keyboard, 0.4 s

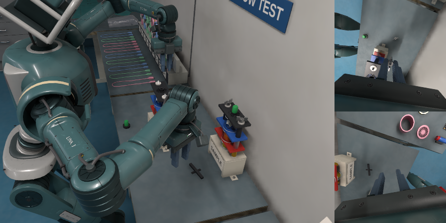R 53 593 596, 0 100 1, -70 1 -71, 32. L 9 521 1028, 0 100 0, 94 0 34, 14. Base. Camera 790, 2 58 81, 100 -3 0

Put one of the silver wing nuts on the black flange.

R> d1 f1 s3 L> a24 f2 s51 q1 x14
